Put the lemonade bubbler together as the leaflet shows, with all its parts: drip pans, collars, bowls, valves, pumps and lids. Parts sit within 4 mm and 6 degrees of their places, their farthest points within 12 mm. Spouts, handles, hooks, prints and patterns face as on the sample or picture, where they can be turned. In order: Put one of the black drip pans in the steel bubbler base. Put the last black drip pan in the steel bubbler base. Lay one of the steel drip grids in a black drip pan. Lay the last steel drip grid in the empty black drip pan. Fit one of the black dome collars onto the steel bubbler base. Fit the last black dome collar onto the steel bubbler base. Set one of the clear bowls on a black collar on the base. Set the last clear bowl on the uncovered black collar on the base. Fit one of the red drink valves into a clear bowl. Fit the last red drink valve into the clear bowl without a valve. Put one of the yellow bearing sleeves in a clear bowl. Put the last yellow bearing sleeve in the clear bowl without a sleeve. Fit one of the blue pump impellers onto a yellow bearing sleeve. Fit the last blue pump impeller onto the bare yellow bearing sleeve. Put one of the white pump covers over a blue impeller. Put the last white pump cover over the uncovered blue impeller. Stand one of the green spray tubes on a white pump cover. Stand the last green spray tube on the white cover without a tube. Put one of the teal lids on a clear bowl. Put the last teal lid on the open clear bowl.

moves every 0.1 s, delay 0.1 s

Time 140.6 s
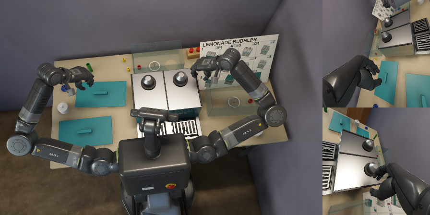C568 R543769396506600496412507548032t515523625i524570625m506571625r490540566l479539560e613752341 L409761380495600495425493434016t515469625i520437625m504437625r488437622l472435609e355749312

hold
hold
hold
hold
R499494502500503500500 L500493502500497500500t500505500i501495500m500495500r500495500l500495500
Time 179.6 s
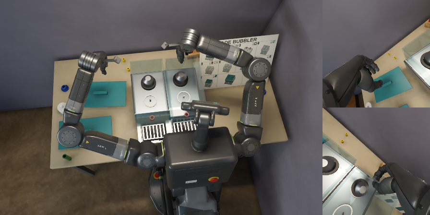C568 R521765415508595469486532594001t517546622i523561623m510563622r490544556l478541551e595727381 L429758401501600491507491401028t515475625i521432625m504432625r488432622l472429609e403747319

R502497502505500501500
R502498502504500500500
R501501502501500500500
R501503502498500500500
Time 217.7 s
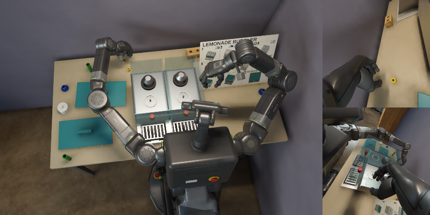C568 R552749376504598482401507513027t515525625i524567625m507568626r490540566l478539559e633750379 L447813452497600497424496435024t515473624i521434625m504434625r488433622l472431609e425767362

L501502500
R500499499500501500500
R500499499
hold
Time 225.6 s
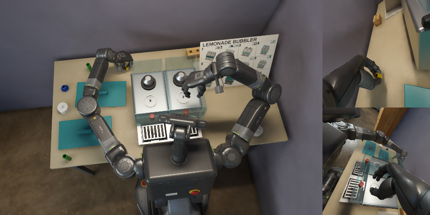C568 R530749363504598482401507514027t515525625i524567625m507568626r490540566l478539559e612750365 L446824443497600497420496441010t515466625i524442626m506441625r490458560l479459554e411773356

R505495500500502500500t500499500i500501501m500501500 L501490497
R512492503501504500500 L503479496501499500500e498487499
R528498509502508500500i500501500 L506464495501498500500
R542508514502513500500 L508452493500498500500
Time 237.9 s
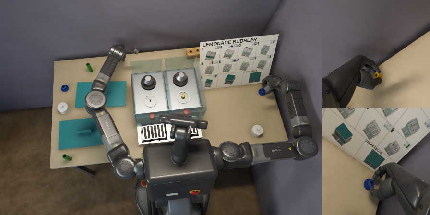C568 R646823405500600493488507599029t515525625i524569625m507569626r490540566l478539559e649771306 L439825459500600497511497401011t515466624i523440625m506440625r490459561l479460555e419766360

hold
hold
hold
L502492495
L504483490500501500500
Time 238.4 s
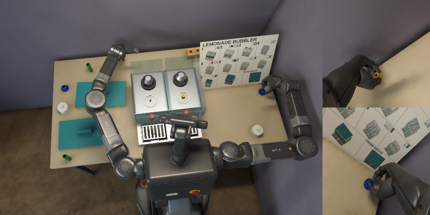C568 R646823405500600493488507599029t515525625i524569625m507569626r490540566l478539559e649771306 L439824458500600497511497401011t515466624i523440625m506440625r490459561l479460555e418766360

L507470484500502500500t501496499m500502499r500500499
L510460478500503499500
L512452475500504499500t501495499e486472485
L512451474499504500500t501495498m500502499l500500499e489472484
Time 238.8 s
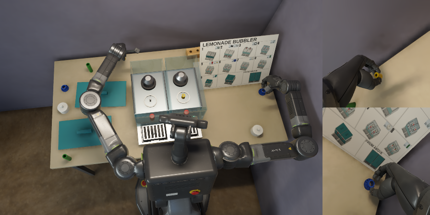C568 R646823405500600493488507599029t515525625i524569625m507569626r490540566l478539559e649771306 L443808450500600497507497400011t515466624i523440625m506440625r490459560l479460555e412756355

L513451473499504500500r499499499e492475487
L513452474500504500500e493476486
L513451474500504500500
L513450473499504500500
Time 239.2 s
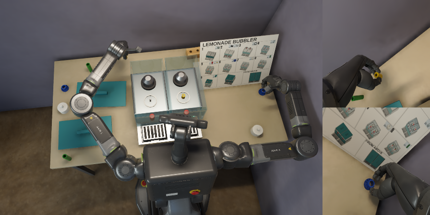C568 R646823405500600493488507599029t515525625i524569625m507569626r490540566l478539559e649772306 L449788440499600497501497400011t515466624i523440625m506440625r490458560l478460554e408746348

L513450473499504500500
L512452474500504500500e500478487
L512452474500504500500
L513451472500504500500
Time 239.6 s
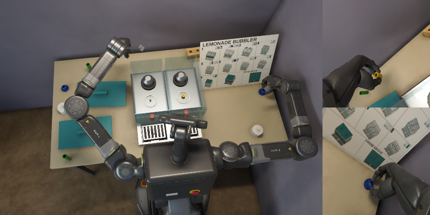C568 R646823405500600493488507599029t515525625i524569625m507569626r490540566l478539559e649771306 L454768429499600497495497400011t515466624i523440625m506440625r490458560l478460554e408737343

L515456470499504500500
L517460466499505499500
L520475460500506500500e496486484
L522493455500507500500e491491482
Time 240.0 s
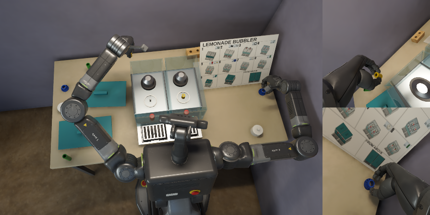C568 R646823405500600493488507599029t515525625i524569625m507569626r490540566l478539559e649771307 L461752414499600497488497401011t515466624i523440625m506440625r490458560l478460554e407730337

L522511454500507500500
L521524457499506500500
L520529459500506500500
L520531459500506499500
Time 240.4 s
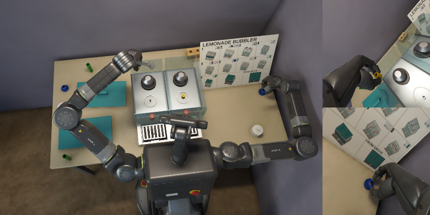C568 R646823405500600493488507599029t515525625i524569625m507569626r490540566l478539559e649771307 L470760396498600498479497402011t515466624i523440625m506440625r490458560l478460554e401731331

L521531457499506499500e491504492
L521530458499506500500e495501494
L519526463500506500500e497501497
L514523470500505500500e498503500
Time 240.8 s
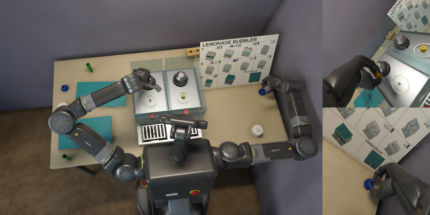C568 R646823405500600493488507599029t515525625i524569625m507569626r490540566l478539559e649771307 L478772381498600498472497404011t515466624i523440625m506440625r490458560l478460554e398733329

L508516481e499502501
L503510491e500502502
L501504497e499501501
L500501499e500500501
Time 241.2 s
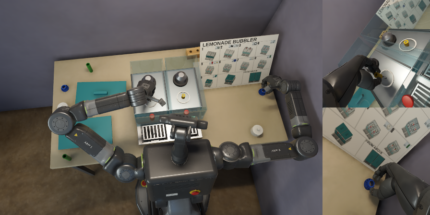C568 R646823405500600493488507599029t515525625i524569625m507569626r490540566l478539559e649771307 L481778374498600498469497405011t515466624i523440625m506440625r490458560l478460554e398733329

hold
hold
hold
L499504499
L499509498501501500500
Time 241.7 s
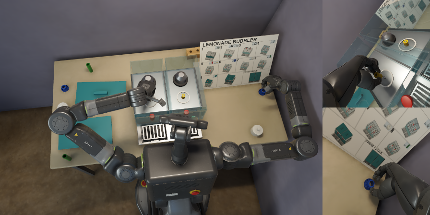C568 R646823405500600493488507599029t515525625i524569625m507569626r490540566l478539559e649771307 L481779374498600498469497405011t515466624i523440625m506440625r490458560l478460554e398734329

L499511498
L499509499
L500510499
L500513499
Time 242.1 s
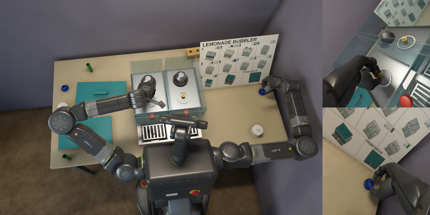C568 R646823405500600493488507599029t515525625i524569625m507569626r490540566l478539559e649771307 L481784374498600499468498405011t515466624i523440625m506440625r490458560l478460554e397736330

L499514499
L499512499
L499506498
hold
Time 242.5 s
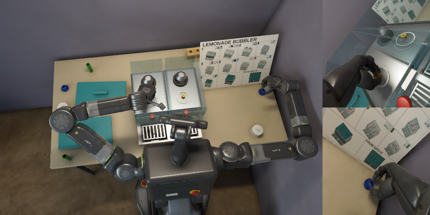C568 R646823405500600493488507599029t515525625i524569625m507569626r490540566l478539559e649771307 L481789374498600499468498405011t515466624i523440625m506440625r490458560l478460554e397738331

L499499499
Lt500496499i500503499m500503499r500500499
hold
Lt500498500i500501500m500501500
